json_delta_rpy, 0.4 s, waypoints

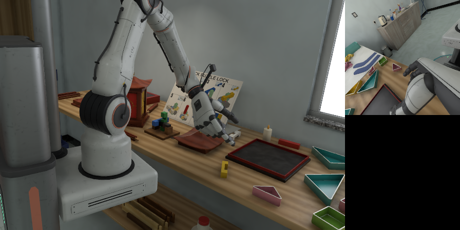R 556 -44 159, 66 -48 -58, -72 -62 -31, 78, tips 21 -2 176, 21 134 178, 9 62 105, -14 57 93, -30 56 84. Base. Camera -270 -795 585, 55 77 -33, 82 -57 5

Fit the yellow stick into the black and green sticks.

{"arm": {"position": {"x": -44.4, "y": -15.6, "z": -86.9}, "rotation": {"roll": -6.6, "pitch": 19.2, "yaw": 2.4}, "grip": 0.58, "thumb": {"thumb_x": 0.0, "thumb_y": -0.2, "thumb_z": 0.0}, "index": {"index_x": 0.2, "index_y": -0.3, "index_z": 0.4}, "middle": {"middle_x": -0.4, "middle_y": 0.0, "middle_z": -0.2}, "ring": {"ring_x": 0.0, "ring_y": -0.3, "ring_z": -0.7}, "little": {"little_x": 0.2, "little_y": 0.0, "little_z": 0.0}}}
